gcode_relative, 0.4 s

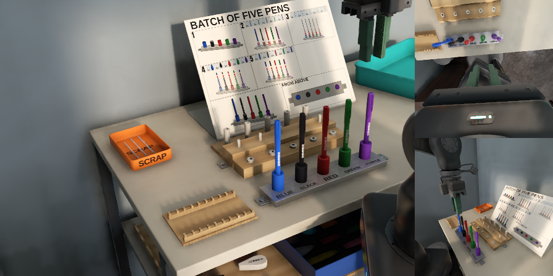R 166 -214 271, 0 0 -100, -78 -62 0, 22. Camera 257 629 550, 22 -85 -47, -97 -21 -7

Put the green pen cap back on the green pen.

M2
